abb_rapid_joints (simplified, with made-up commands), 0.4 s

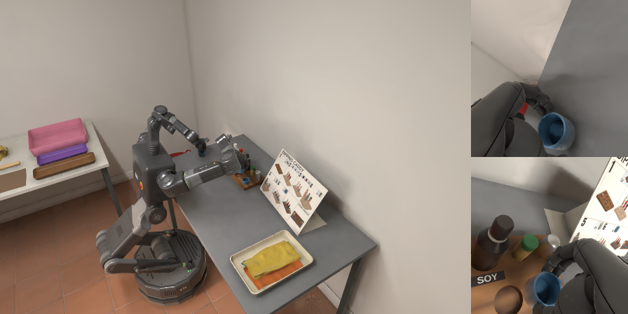R joints 120 24 -106 100 74 -97 118, 544 -117 106, 0 0 -100, 72 -69 0, 40, tips 14 18 124, 24 72 125, 6 74 125, -10 43 56, -22 41 51. L joints 118 55 -116 130 59 -93 121, 447 271 32, 0 -1 -100, -71 -70 1, 64, tips 15 -7 124, 23 -86 126, 6 -87 125, -10 -41 66, -21 -40 59. Torso joints 179. Base. Camera -231 -1437 1281, 40 71 -58, 86 -50 -2
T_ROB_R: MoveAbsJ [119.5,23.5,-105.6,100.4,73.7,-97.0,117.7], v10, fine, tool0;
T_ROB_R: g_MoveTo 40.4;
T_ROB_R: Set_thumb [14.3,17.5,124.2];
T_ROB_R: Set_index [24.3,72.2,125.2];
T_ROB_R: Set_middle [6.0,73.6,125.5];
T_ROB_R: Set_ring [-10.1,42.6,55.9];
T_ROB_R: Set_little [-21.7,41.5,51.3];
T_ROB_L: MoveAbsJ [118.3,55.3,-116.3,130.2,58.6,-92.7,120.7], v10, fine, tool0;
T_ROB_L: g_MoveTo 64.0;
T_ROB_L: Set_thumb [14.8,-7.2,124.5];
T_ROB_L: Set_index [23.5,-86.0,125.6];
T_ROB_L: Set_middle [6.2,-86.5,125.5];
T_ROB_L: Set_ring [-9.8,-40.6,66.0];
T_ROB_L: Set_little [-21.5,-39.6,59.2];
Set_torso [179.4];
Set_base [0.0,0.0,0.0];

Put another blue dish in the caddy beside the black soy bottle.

T_ROB_R: MoveAbsJ [114.8,17.0,-106.4,95.4,73.7,-99.2,126.1], v150, fine, tool0;
T_ROB_R: g_MoveTo 25.3;
T_ROB_R: Set_thumb [16.2,36.4,120.2];
T_ROB_R: Set_index [22.9,62.9,123.3];
T_ROB_R: Set_middle [6.0,63.9,123.0];
T_ROB_R: Set_ring [-10.5,42.1,56.2];
T_ROB_R: Set_little [-21.0,40.6,52.2];
T_ROB_L: MoveAbsJ [118.3,55.3,-116.3,130.3,58.6,-92.7,120.8], v10, fine, tool0;
T_ROB_L: g_MoveTo 63.7;
T_ROB_L: Set_thumb [14.8,-6.9,124.5];
T_ROB_L: Set_index [23.5,-86.6,125.6];
T_ROB_L: Set_middle [6.1,-86.6,125.5];
T_ROB_L: Set_ring [-9.8,-40.6,66.2];
T_ROB_L: Set_little [-21.3,-39.6,59.2];
Set_base [-0.1,-0.2,0.0];
